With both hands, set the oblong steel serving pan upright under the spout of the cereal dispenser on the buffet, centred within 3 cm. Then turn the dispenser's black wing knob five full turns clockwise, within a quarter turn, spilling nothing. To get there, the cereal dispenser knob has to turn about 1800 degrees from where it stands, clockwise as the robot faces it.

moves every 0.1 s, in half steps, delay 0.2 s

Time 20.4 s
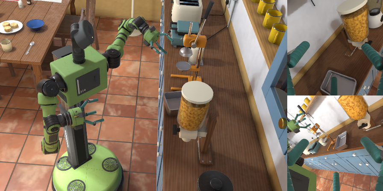C544 R461781515590507544543516411102e395843508 L548753607566530431429496430102e492777700

hold
R500502500 L500502500
R500510500e500510500 L500510500e500510500
R500522500e500522500 L500522500e500522500
R500536500e500536498 L500536500e500536500
R500546500e500546500 L500546500e500546500
R500556500e498554504 L500556500e498552502
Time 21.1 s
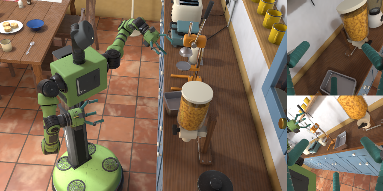C544 R461782515589507544543516411102e395844508 L548755607566530431429496430102e491779700

R500560500e497558508 L500560500e496556502
R500560500e497556508 L500560500e496554502
R500554500e500552504 L500554500e498552502
R500548500e500548498 L500548500e500548500
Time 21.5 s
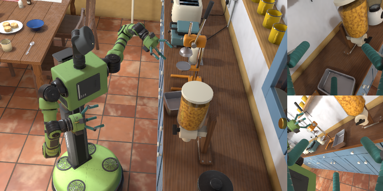C544 R461794515589507544543517411102e395857510 L548766607566530431429496430102e491791700

R500550500e500550498 L500550500e500550500
R500552500e500550498 L500552500e500552500
R500552500e500552500 L500554500e500552500
R500548500e500548498 L500548500e502550500
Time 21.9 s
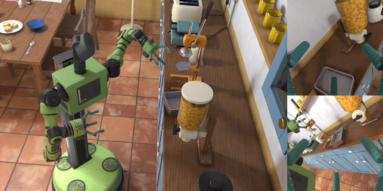C544 R461802515590507544543516411102e395863510 L548774607566529431429496430102e491798700

R500548500e500548498 L500548500e502548500
R500548500e500548498 L500548500e502548500
R500550500e500550500 L500550500e500550500
R500548500e500548500 L500548500e500550500
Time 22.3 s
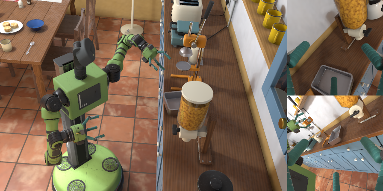C544 R461812515589507544543516411102e395875509 L548785607566530431429496430102e491809700

R500548500e500548500 L500546500e500548500
R500548500e500548500 L500548500e500548500
R500550500e500548500 L500550500e500548500
R500548500e500548500 L500550500e500548500
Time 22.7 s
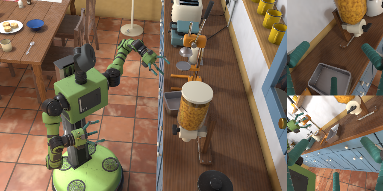C544 R461820515590507544543517411102e395882510 L548792607566530431429496430102e491816700

R500546500e500546498 L500546500e500546500
R500542500e503544494 L500542500e502544498
R500534500e505538489 L500534500e506540497
R500524500e503528490 L500524500e506530497
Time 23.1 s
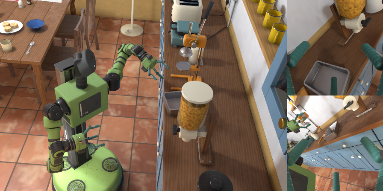C544 R461829515589507544543517411102e395891510 L548801607566530431429496430102e491825700

hold
R500504500
hold
hold
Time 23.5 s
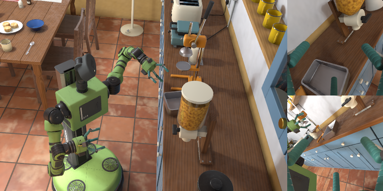C544 R461834515590507544543517411102e395896508 L548806607566530431429496430102e492831700

hold
hold
R525504511504504504496 L513508489502494504496
R554508522509508509490 L527518477503488508488
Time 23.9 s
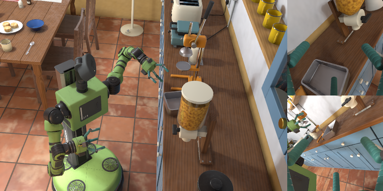C544 R461834515589507544543517411102e395896508 L548806607566530431429496430102e492831700

R588512536513514514500 L542530465505480513500
R606516544516518518493e558498507 L551538460506474517493
R615514551518520518500e573492510 L550542464506472519500
R614512557518520518494e583488514 L548544469508472519493
